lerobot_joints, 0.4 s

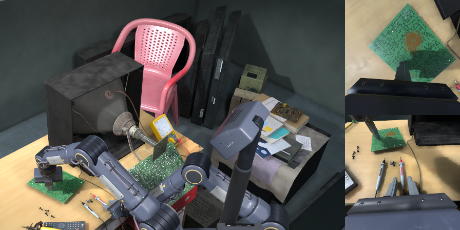R joints -70 82 -3 82 -128 28 140, 349 382 16, 57 58 -59, 73 -68 4, 27. L joints 47 42 -7 70 1 44 -46, 433 634 28, 21 3 -98, 14 -99 0, 0. Torso joints 463. Camera -923 372 1457, 79 -13 -59, -8 -99 11
{"right_j1.pos": -69.9, "right_j2.pos": 82.4, "right_j3.pos": -3.1, "right_j4.pos": 81.5, "right_j5.pos": -127.6, "right_j6.pos": 28.2, "right_j7.pos": 139.8, "right_grip.pos": 25, "left_j1.pos": 47.0, "left_j2.pos": 41.8, "left_j3.pos": -6.7, "left_j4.pos": 69.5, "left_j5.pos": 0.7, "left_j6.pos": 44.3, "left_j7.pos": -45.5, "left_grip.pos": 0, "t1.pos": 462.6}

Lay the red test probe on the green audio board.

{"right_j1.pos": -70.0, "right_j2.pos": 82.4, "right_j3.pos": -3.2, "right_j4.pos": 81.5, "right_j5.pos": -127.3, "right_j6.pos": 28.0, "right_j7.pos": 139.5, "right_grip.pos": 0, "left_j1.pos": 47.1, "left_j2.pos": 42.1, "left_j3.pos": -6.6, "left_j4.pos": 69.5, "left_j5.pos": 0.8, "left_j6.pos": 44.1, "left_j7.pos": -45.6, "left_grip.pos": 0, "t1.pos": 462.3}
